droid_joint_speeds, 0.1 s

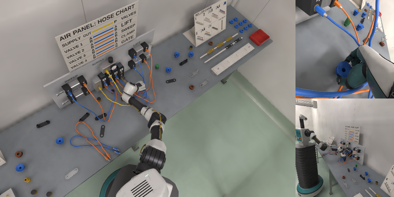R joints 2 50 62 12 -78 106, 271 -733 893, 4 -8 -100, -45 -89 5, 23, tips 15 19 124, 14 70 126, 7 45 62, -10 43 56, -22 42 51. Torso joints 462. Base. Camera 78 -4 2301, 6 -43 -90, -93 -36 11

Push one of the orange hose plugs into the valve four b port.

[0.06, -0.03, -0.07, -0.05, 0.01, -0.04, 0.91, 0.000, 0.000, 0.000, 0.000, 0.000, 0.000, 0.000, 0.000, 0.000, 0.000, 0.000, 0.000, 0.000, 0.000, 0.000, 0.000, 0.000, 0.000, 0.00]
